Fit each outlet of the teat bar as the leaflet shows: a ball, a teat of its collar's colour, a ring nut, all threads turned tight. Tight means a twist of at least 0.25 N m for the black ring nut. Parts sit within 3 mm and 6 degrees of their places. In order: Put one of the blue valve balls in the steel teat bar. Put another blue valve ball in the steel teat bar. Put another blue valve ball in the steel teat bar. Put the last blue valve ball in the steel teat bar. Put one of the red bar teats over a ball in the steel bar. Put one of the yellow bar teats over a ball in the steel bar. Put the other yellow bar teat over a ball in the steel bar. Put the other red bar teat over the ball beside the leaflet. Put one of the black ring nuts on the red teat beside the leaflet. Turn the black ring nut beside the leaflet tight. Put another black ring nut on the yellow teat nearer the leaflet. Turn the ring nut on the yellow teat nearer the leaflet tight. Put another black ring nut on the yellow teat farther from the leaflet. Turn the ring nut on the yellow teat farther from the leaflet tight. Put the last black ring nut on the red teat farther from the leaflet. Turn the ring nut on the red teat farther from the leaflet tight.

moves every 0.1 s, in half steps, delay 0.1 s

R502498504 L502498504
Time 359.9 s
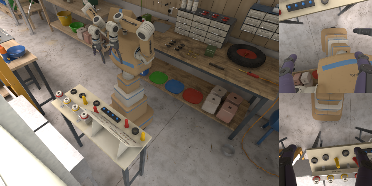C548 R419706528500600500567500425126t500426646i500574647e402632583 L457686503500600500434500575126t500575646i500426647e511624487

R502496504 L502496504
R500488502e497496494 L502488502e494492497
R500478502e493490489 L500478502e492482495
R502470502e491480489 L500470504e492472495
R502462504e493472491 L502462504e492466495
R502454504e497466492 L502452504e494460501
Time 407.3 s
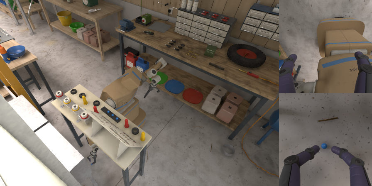C548 R373978415472590466423500563025t500479646i500521647e382858444 L530817535479596517437500422126t500575646i500426647e557753577

R499526492
R499532494
R500528498
R500520500
R500512500
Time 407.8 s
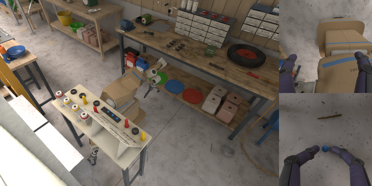C548 R373986413473590467423500563025t500479646i500521647e390866448 L530817535479596517437500422126t500575646i500426647e557753578

R502506500
R500502500
hold
R500496500
hold
hold
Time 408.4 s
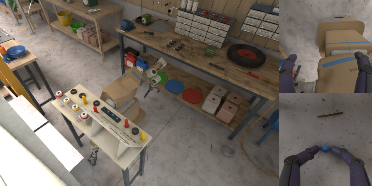C548 R373988413472590466423500563025t500479646i500521647e393870450 L530817535479596517437500422126t500575646i500426647e557753577

hold
hold
hold
R500496498
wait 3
R500500502
R500504502
R500506502
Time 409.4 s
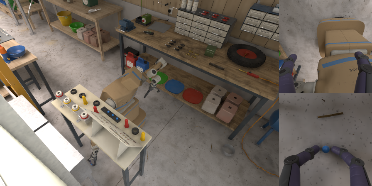C548 R373988413472590466423500563025t500479646i500521647e394870450 L530817535479596517437500422126t500575646i500426647e557753577

R500508504
R500508504i500499500
hold
Rt500504499i500494499
Rt500505499i500492498
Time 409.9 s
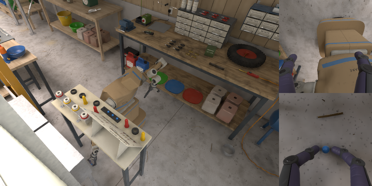C548 R373989413473590466423501563025t500478645i500521646e395871451 L530817535479596517437500422126t500575646i500426647e557753577

hold
R500502502
R500496502
R498494504t500504499
R500494502t500504499i500497500
Rt500502500i500499500
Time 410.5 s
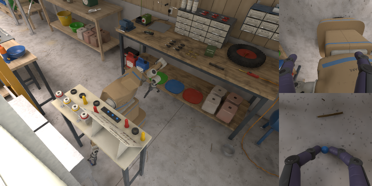C548 R373988413473590466423500563015t500482645i500514644e394870450 L530817535479596517437500422126t500575646i500426647e557753577

Rt500501500i500499500
hold
Rt500501500i500498500
hold
hold
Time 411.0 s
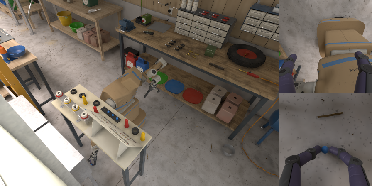C548 R373988413472590466423500563015t500483645i500515645e393870450 L530817535479596517437500422126t500575646i500426647e557753577

R500492500t500502500
R500486500i500497499
R500480500
R500474500
R500468502t500502499
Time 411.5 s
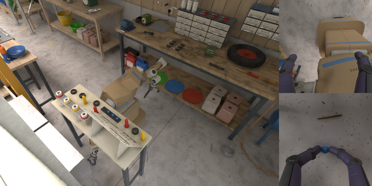C548 R373985413472590466423500563015t500483646i500515645e389865448 L530817535479596517437500422126t500575646i500426647e557753577

R500464500
R500470500
R500480502
hold
Rt500502500
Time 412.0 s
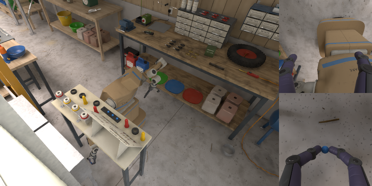C548 R373979413472590466423500563015t500483645i500515645e384859444 L530817535479596517437500422126t500575646i500426647e557753577

hold
hold
B501501498
B504506492
R500496500 B509513484
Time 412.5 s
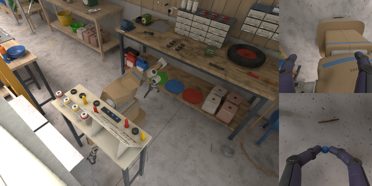C548 R373979414472590467423500564015t500483646i500515645e384859445 L531817534480596517436500423126t500575646i500426647e558753577

B514520474
B519525466
B523531459
B527536452
B532542444
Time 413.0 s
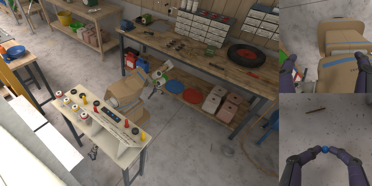C548 R373979430468590471433500574015t500483646i500515645e388859459 L546817527482596520426500432126t500575646i500426647e579753566

B536545438
B538549434
B541552430
B543554426
B543555425
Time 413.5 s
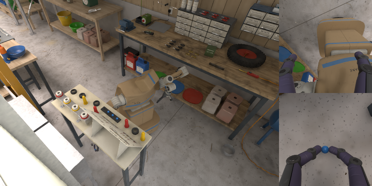C548 R378979455462590479451500587015t500483646i500515645e397859478 L568817511487596523413500451126t500575646i500426647e605753545

B545556423
B546557422
B544555425
B542553427
B540551431
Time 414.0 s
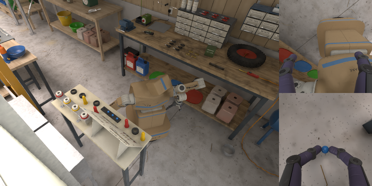C548 R392979485458590490477500597015t500483646i500515645e417859501 L590817485494596526403500477126t500575646i500426647e635753506

B538549434
B535545439
B531540446
B527535452
B523530459
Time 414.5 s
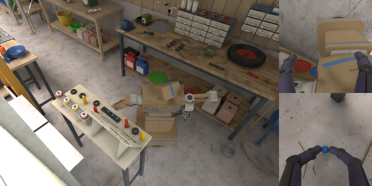C548 R408979505457590500500500600015t500483646i500515645e438859515 L602817459500596527400500500126t500575646i500426647e651753469

B518525468
B513519476
B508512484
hold
hold
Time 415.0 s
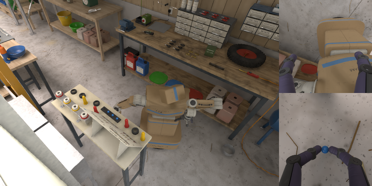C548 R417979512457590504510500600015t500483646i500515645e449859520 L605817448503596527400500510126t500575646i500426647e656753450

Ri500496499
hold
hold
R500494500 L502496502
R500490498 L502492502
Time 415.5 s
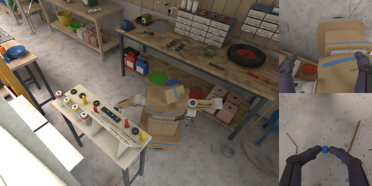C548 R417979512457590504510500600014t500483646i500514645e448859520 L605817448503596527400500509126t500575646i500426647e656753450

R500484498e500488498 L502484502e498484504
R498476498e504482496 L502476502e497474506
R498468498e504474496 L502470504498500500500e497468506
R500464498498500500500e502468500 L502466502e495464508
R500456498e500462500 L502458502e493458511
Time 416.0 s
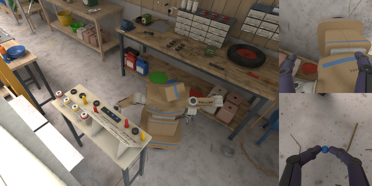C548 R417973511457590504510501600014t500483646i500514645e448853520 L605811449503597526400500509126t500575646i500426647e655746452

R500450500e498454502 L502450502e490450515
R502446500e494450503 L502446502e488448519
R500444500e494450503 L502446502e488448521
R500450500e498456502 L502454502e493454513
R500452500e500458502 L502454502e491454511
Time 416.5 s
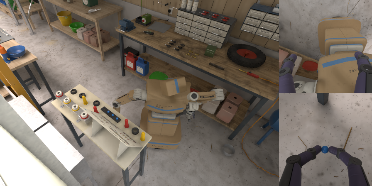C548 R417959511457590503510501600014t500483646i500514645e447840521 L605797449503597526400500509126t500575646i500426647e653732457

R500454500e502460502 L502456502e491456509
R500456500e502460500 L502456502e493456509
R502454500e502460500 L502454500e493456511
R502456500e504462500 L502458500e493458507
R500456502e504460502 L502458502e493458507
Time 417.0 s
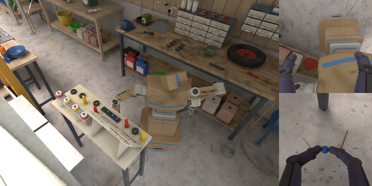C548 R417949511457590503510501600014t500483646i500514645e447831522 L605786449503597526400500509126t500575646i500426647e652722460

R500456500e504462502 L502458502e493458507
R500454502e500460502 L502456502e491456509
R500454500e500458500 L502456500e491456509
R500454500e502460500 L502456502e493458507
R502458502e504464500 L502460502e493460505
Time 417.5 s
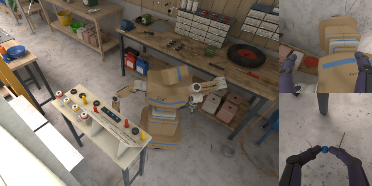C548 R417937511457590503510501600014t500483646i500514645e448817523 L605774449503597526400500509126t500575646i500426647e650708463

R502454502e502460502 L502456502e491456509
R502454500e502460500 L502456502e491458507
R500452500e502458500 L502454502e491456507
R500456500e504460500 L502458500e493458505
R500454502e502460500 L502456500e491456507
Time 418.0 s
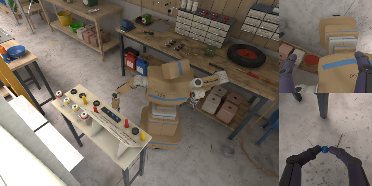C548 R416925511457590503510501600014t500483646i500514645e448806523 L605763449503597526400500509126t500575646i500426647e648696465

R502456502e502460500 L502458502e493458505
R500454502e502458500 L502456502e491458505
R502454502e502460500 L502456502e491458505
R500452502e502458500 L502454502e491456507
R500454502e502460500 L502456502e493458505
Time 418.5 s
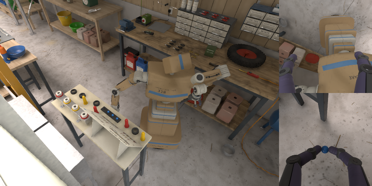C548 R417915511457590503510501600014t500483646i500514645e448797524 L605753449503597526400501509126t500575646i500426647e647687466

R502456500e504460498 L502458500e494458503
R502454500e504460498 L502458500e492458503
R500452500e500456500 L502454502e491456507
R500452502e500458500 L502454502e491456507
R502456502502500500500e502460500 L502458502e494458503
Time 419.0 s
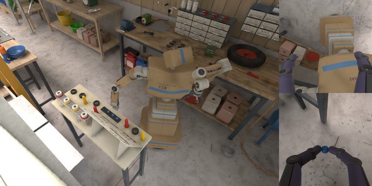C548 R416903511457590503510501600014t500483646i500514645e448785524 L605741449503597526400500509126t500575646i500426647e645675468

R502458502e504462498 L504460502e494460501
R502456502e502460498 L504458502e492458503
R502458502e504462498 L502460502e494460503
R500462502e508466497 L502464502e498462498
R502470502e513476493 L504472500e501468492
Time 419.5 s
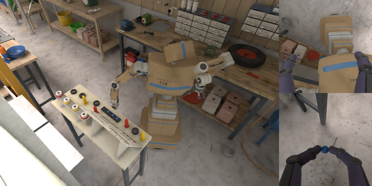C548 R416893512457590504510500600014t500483646i500514645e449775524 L605731449503597526400501509126t500575646i500426647e644663469

R502478500e509482495 L504480500502500500500e498478496
R502484500e502490496 L502488502e496488500
R502492502
L502496502
hold
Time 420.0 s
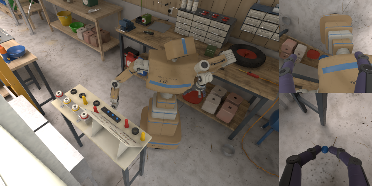C548 R417889512457590504510500600014t500483646i500514645e451770523 L605727448503596527400501510126t500575646i500426647e645658468

hold
hold
R502494500 L502494502
R500488500e500492498 L502490502e500492500
R500480500e502486496 L504482504e500484500
R500474500e502478496 L504476504e500476502
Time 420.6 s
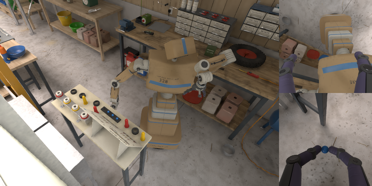C548 R416888512457590504510500600014t500483646i500514645e450770523 L605726448503596527400500509126t500575646i500426647e644658469

R502468500e502474498 L502470502e496472504
R502460500e500466498 L502462502e496464504
R502456500e500460498 L502456502e496458504
R502448500e498454500 L502450502e491454509
R500442500e492446503 L502444502e487450513
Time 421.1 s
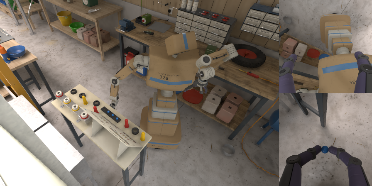C548 R417877512457590504510500600014t500483646i500514645e450758523 L605715449503596527400500509126t500575646i500426647e644646470

R500444502e492448501 L504446502e489450513
R502448502e496452500 L504450502e491454509
R502452500e500456500 L504454502e496456504
R502454500e502458498 L502456502e496458502
R502454502e502460498 L502456502e496458502
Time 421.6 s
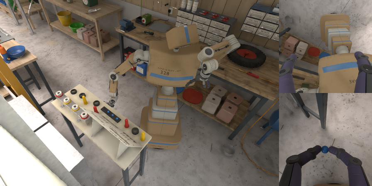C548 R416865512457590504510500600014t500483646i500514645e449748524 L605703449503596527400500509126t500575646i500426647e642636472

R502454502e502458498 L502454502e496456504
R502452500e502456498 L502454502e496456504
R502452500e500458500 L504454502e496456504
R500452500e502458498 L504454502e498456502
R500452502e502458498 L502454502e498456502
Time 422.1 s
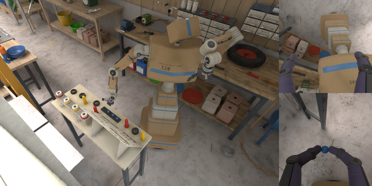C548 R417852512457590504510500600014t500483646i500514645e449733524 L605690449503596527400500509126t500575646i500426647e641621473

R502452502e500456498 L502454502e496456502
R502454502e502458498 L502456502e498458502
R502452500e500458498 L504454502e496456502
R502450500e498454500 L504452502e496456504
R500452502e500458498 L504454502e498458502
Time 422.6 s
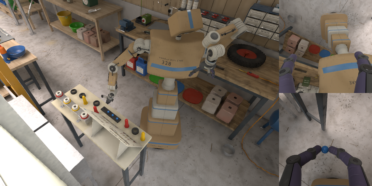C548 R417841512457590504510500600014t500483646i500514645e450724524 L605679448503596527400500509126t500575646i500426647e641611474

R502454502e500458498 L502454502e496456502
R502456500e502460498 L502458502e498458500
R502454500e500458498 L502456502e498458502
R502452502e498456500 L504454502e496458502
R500454502e502460498 L504456502e498458500
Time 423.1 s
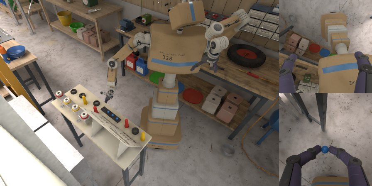C548 R417829512457590504510500600014t500483646i500514645e449710524 L605667448503596527400500509126t500575646i500426647e641597475

R502452502e500458498 L504454502e498456502
R502452500e500458498 L504454502e498456502
R502450500e500456498 L502452502e496456504
R502454502e502460498 L502456502e498456500
R502452502e500456498 L504454502e498456502
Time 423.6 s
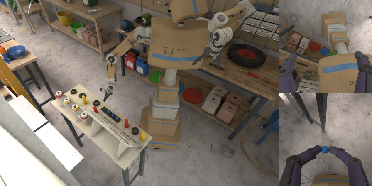C548 R417818512457590504510500600014t500483646i500514645e450700523 L605656448503596527400500509126t500575646i500426647e641588475

R502454502e500458498 L504456504e498458500
R502454500e500458498 L504456504e498458500
R502454500e500458498 L502456502e498456502
R502454502e500458498 L504454502e498456502
R502456502e504462496 L504458502e500458498
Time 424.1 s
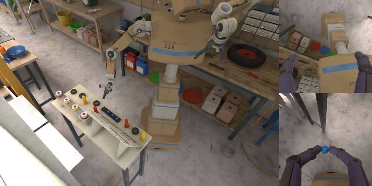C548 R417806512457590504510500600014t500483646i500514645e450689523 L605645448503596527400500509126t500575646i500426647e641576476

R502464500e511468495 L502466502e505462492
R502470500e513476493 L502472502e505468492
R502476502e507482495 L504478502e502476498
R502484502e500488498 L504486504e500488502
hold
